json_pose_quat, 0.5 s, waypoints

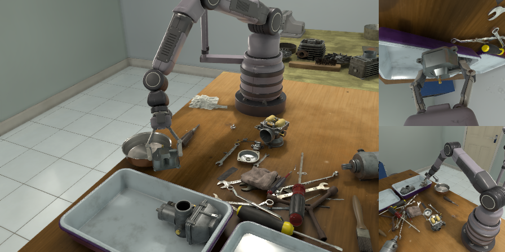R 578 -211 123, 54 24 -81, -39 92 1, 66. Camera 1263 57 628, -83 -24 -50, -25 97 -5
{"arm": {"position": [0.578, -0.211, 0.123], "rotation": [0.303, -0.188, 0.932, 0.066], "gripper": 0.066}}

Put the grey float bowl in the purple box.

{"arm": {"position": [0.648, -0.272, 0.092], "rotation": [0.312, 0.039, 0.949, -0.011], "gripper": 0.052}}
